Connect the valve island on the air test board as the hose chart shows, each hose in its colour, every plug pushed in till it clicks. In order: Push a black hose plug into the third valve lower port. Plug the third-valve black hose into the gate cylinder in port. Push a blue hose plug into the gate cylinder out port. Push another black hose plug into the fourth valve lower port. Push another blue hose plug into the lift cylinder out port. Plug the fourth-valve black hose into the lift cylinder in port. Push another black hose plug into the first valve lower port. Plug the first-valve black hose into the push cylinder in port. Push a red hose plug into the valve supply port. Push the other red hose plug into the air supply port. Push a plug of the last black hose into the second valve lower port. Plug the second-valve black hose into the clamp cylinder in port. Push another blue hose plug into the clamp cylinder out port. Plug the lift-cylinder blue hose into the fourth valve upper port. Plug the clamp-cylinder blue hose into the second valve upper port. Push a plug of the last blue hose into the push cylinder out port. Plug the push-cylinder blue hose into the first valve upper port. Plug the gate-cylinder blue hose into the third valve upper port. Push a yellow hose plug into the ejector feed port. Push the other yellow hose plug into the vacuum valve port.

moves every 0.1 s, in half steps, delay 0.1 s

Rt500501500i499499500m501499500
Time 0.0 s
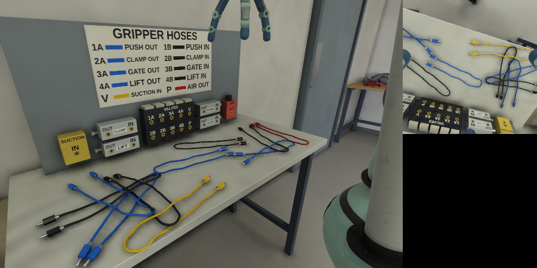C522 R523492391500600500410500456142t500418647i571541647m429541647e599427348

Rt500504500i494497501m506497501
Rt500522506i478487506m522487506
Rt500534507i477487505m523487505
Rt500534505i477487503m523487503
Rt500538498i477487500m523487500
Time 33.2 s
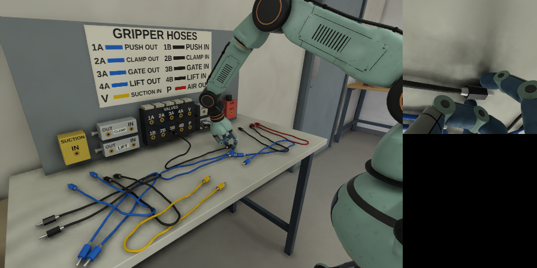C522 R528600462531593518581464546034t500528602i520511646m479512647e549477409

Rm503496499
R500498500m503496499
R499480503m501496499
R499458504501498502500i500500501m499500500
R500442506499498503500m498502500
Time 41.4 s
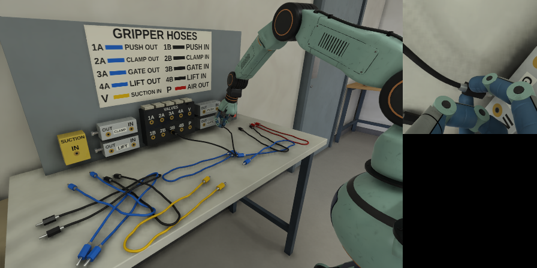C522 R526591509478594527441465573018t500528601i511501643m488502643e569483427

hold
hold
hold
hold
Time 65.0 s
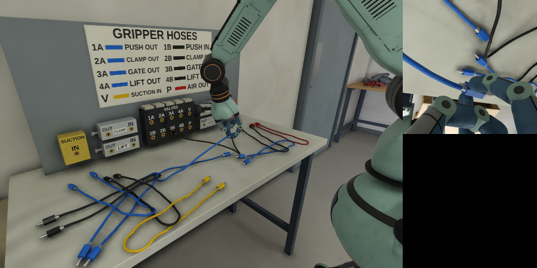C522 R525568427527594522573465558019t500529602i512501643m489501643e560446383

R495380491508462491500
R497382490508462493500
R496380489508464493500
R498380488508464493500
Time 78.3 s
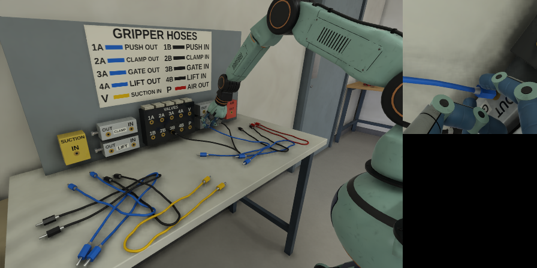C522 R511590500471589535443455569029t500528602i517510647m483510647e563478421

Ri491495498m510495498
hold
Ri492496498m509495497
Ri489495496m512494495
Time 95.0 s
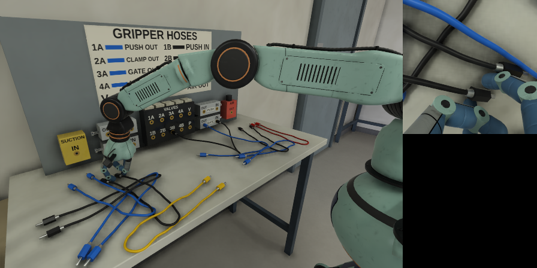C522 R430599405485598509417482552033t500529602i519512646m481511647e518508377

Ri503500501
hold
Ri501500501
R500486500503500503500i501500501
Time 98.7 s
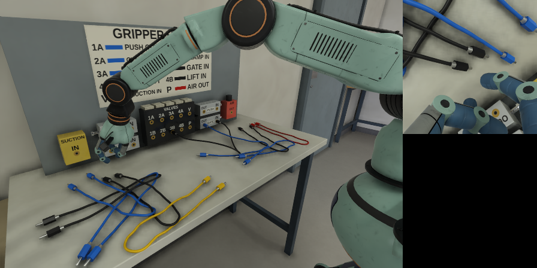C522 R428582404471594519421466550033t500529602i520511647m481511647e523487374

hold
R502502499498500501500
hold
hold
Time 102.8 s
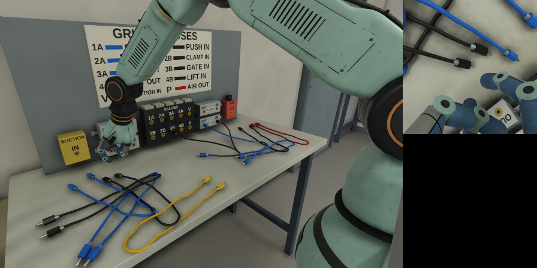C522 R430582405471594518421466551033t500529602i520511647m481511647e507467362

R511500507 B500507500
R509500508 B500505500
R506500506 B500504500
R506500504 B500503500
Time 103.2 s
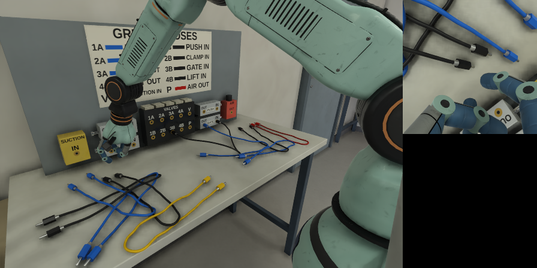C522 R430582405471594518421466551033t500529603i520511647m481511647e506467361

R503500503
hold
hold
hold
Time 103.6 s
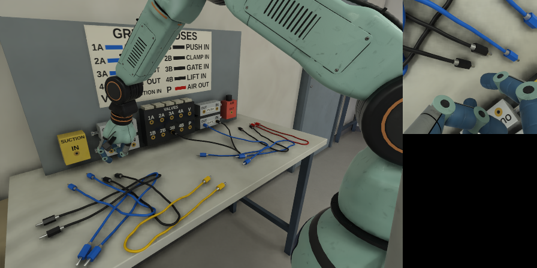C522 R430582405471594518421466551033t500529602i520511647m481511647e505466361

hold
hold
hold
R501526502491500486500
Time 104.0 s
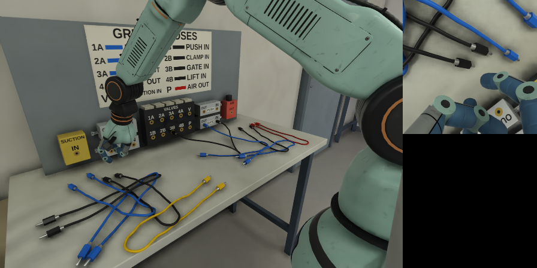C522 R430582405471594518421466551033t500528603i520511647m481511647e505466361

R501552502482500472500
R499562503482500470500
R500558500486500475500
R500544500491500486500
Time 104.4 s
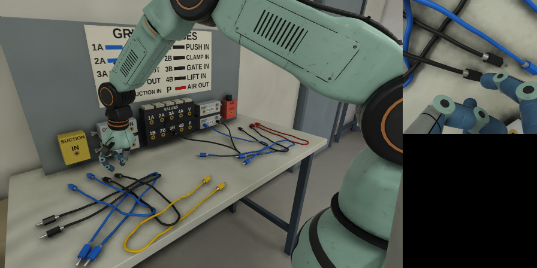C522 R431591405486599509417484553033t500529602i520511647m481511647e499478364

R500530500
R500516500
hold
R500502500
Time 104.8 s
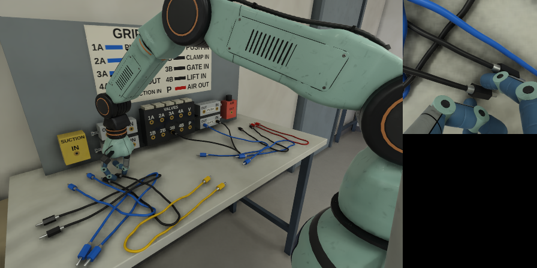C522 R431599405492600504416491554033t500529602i520511647m481511647e496486366

hold
hold
hold
hold
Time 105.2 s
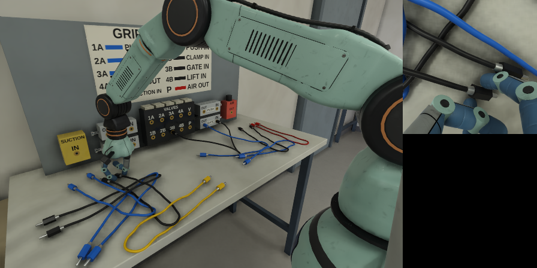C522 R431599405492600505416491554033t500529603i520511647m481511647e496486366

R500504500
R500506500
R500500500
Ri500501500m499500500
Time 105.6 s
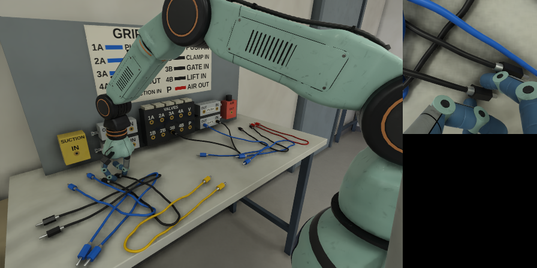C522 R431599405492600505416491554033t500529602i520511646m481511646e496486366

hold
hold
hold
hold
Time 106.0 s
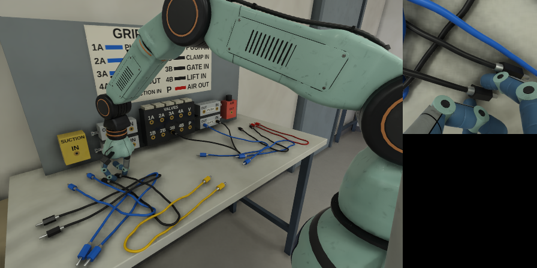C522 R431599405492600505416491554033t500529603i520512646m480511646e496486366

Ri499499500m502499500
Ri486492496m514492496
Ri481489489m519489489
Ri481489489m519489489
Ri481491487m520492487
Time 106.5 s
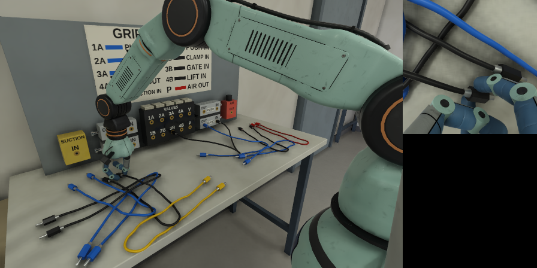C522 R431599405492600505416491554021t500529602i513505643m487504643e496486366

Ri479495487m522496487
Ri478498487m522500487
Ri486499491m514501491
Rt500498500
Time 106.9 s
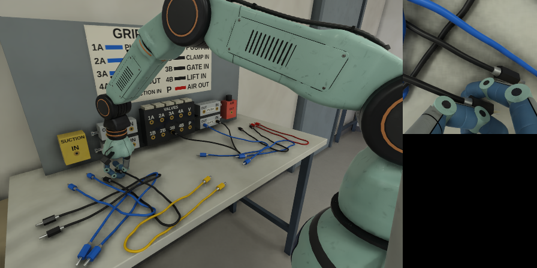C522 R431599405492600505416491554009t500529601i505501638m496500638e496486366

Rt500495500
Rt500492504
Rt500491504
Rt500493502
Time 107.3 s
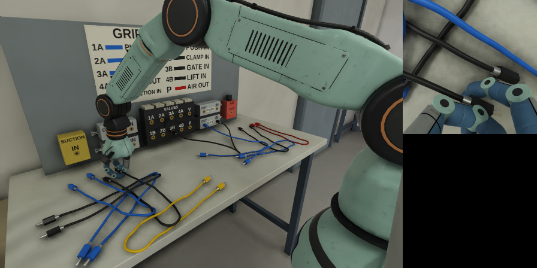C522 R431599405492600505416491554007t500525599i506501639m495501638e496486366

Rt500496498
Rt500501496
Rt500506495
Rt500511496i486498495m514499495
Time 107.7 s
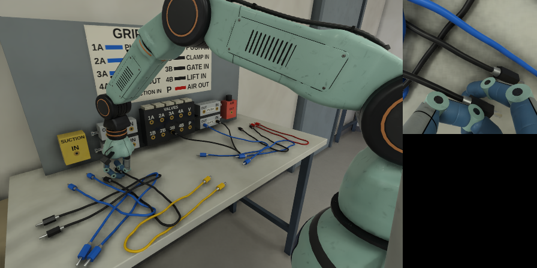C522 R431599405492600505416491554005t500521595i506501639m495501638e496486366

Rt500508502i508508505m491509506
Rt500503508i512509506m487510507
Rt500499509i513508505m486509506
Rt500498504
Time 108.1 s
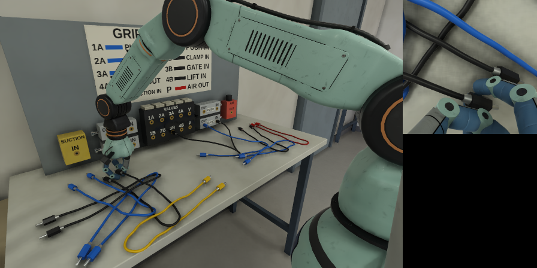C522 R431599405492600505416491554024t500530598i513508644m487509644e496486366

Ri506503502m495502502
Rt500499500i504502502
Ri505502502
Rt500500501
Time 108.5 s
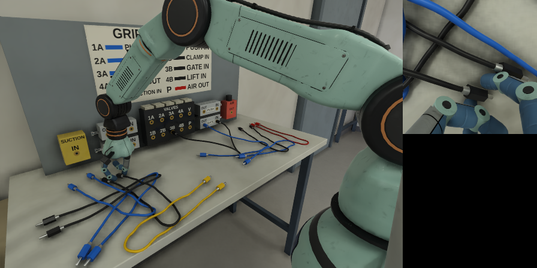C522 R431599405492600505416491554033t500528601i520512647m481512647e496486366

Rt500500501
Rt500500501i502500500
Ri501500500
Ri500499499
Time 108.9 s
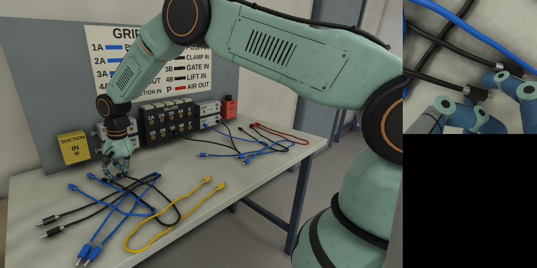C522 R431599405492600505416491554034t500528602i521512647m481512647e496486366

Ri498499499
Ri497498498
R501486497504500505500i498499500
R501466497508500512500i500500501m499499499
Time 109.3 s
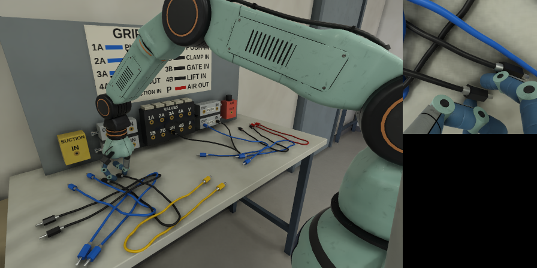C522 R431599405492600505416490554033t500528602i519511646m481512647e496486366

R501466497508500512500m499500500
hold
hold
R498500501
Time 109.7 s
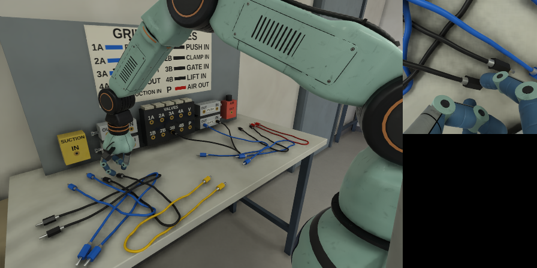C522 R431594405485598509417483553034t500528602i520511647m480511647e499478364

Rm501500500
hold
hold
R506508500495502491500
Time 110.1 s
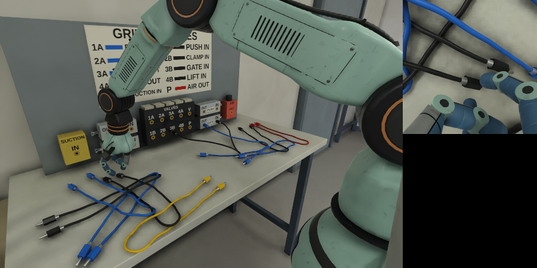C522 R431594405486599509417483553033t500528602i520511647m480511647e499478364

R510516499491504484500
R508522499492504490500
R502520499
hold
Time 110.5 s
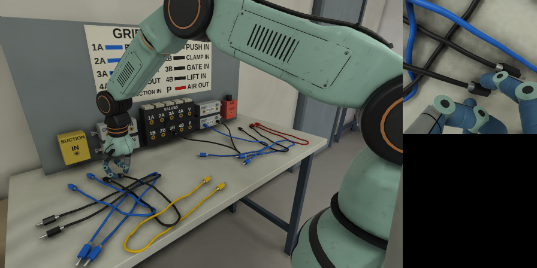C522 R433597404493600505418491556033t500528602i520511647m480511647e497483365

hold
R500500500
hold
Ri492496500m508495500
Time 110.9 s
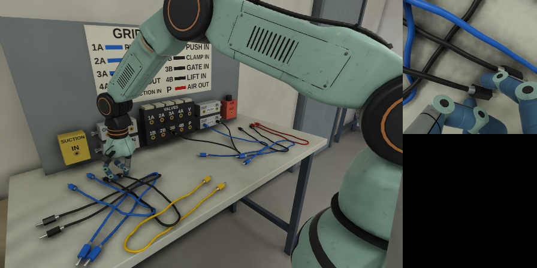C522 R432598404493600505418491556033t500528602i520511647m480511647e497484366

Ri481490491m519489490
Ri480489489m519489489
Ri481490488m519490488
Ri479494487m521494487
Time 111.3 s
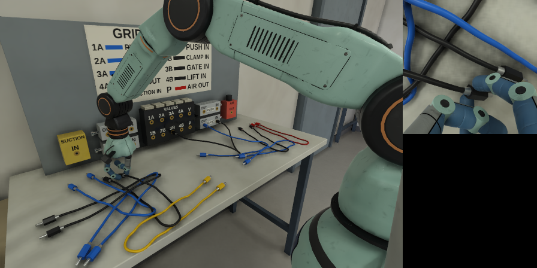C522 R432598404493600505418491556021t500528602i513503644m486503644e497484366

Ri478497487m523498487
Ri476500486
Ri475503486
Rt500500499i475502486
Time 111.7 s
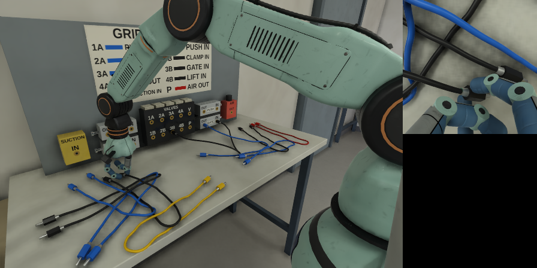C522 R432598404493600505418491556020t500528602i510504642m486501643e497484366

hold
hold
hold
hold
